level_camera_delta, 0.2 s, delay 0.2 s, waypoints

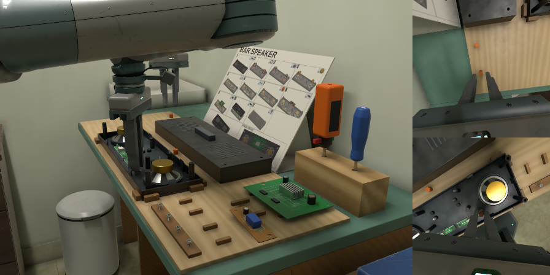R -161 326 818, 1 100 -1, -20 -1 -98, 17. L -128 299 1336, 0 100 0, -89 0 -45, 27. Base. Camera 1167, 0 31 95, 100 1 0

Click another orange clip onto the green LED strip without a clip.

R501500500500500500499 L502541501 B500500500
